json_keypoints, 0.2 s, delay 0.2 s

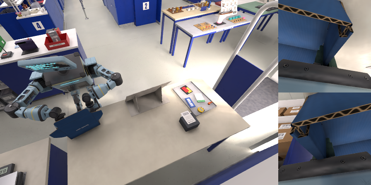R 580 -102 28, 42 7 -90, -17 99 0, 9. L 537 150 41, 44 7 -89, -17 99 0, 9. Base. Camera 1247 353 1065, -62 20 -76, 36 93 -5
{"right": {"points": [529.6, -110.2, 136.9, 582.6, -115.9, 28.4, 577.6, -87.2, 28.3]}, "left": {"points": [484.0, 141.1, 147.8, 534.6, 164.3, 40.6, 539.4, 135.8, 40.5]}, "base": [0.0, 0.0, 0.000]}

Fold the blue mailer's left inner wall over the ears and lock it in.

{"right": {"points": [529.7, -110.6, 122.6, 583.1, -115.1, 14.4, 578.5, -88.9, 14.3]}, "left": {"points": [485.1, 143.2, 127.5, 535.2, 165.2, 19.7, 539.8, 137.1, 19.9]}}
